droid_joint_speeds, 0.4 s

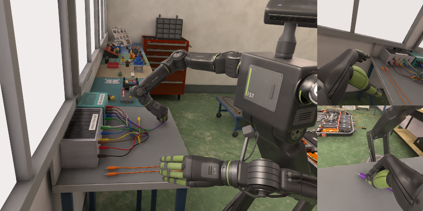R joints 79 69 -110 82 -68 100 67, 272 -459 24, -35 -30 -89, -66 75 1, 0, tips 14 42 124, 17 53 126, 6 44 70, -10 41 61, -21 40 56. L joints 31 50 -27 99 102 -42 13, 526 162 191, -2 -85 -53, -96 17 -23, 96, tips 15 12 123, 21 -106 124, 4 -106 125, -13 -107 122, -28 -104 102. Torso joints 458. Base. Camera 872 685 602, -42 -83 -36, -90 42 6

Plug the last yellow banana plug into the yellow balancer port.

[0.00, -0.04, 0.00, -0.02, -0.03, 0.03, -0.07, 1.00, 0.000, 0.003, -0.001, 0.001, -0.003, -0.002, 0.000, 0.000, -0.003, 0.000, 0.000, 0.000, 0.000, 0.000, 0.000, 0.00, 0.00, 0.00, 0.00, 0.00, 0.00, 0.00, 0.00, 0.000, 0.000, 0.000, 0.000, 0.000, 0.000, 0.000, 0.000, 0.000, 0.000, 0.000, 0.000, 0.000, 0.000, 0.000, 0.000, 0.000, 0.000, 0.000]
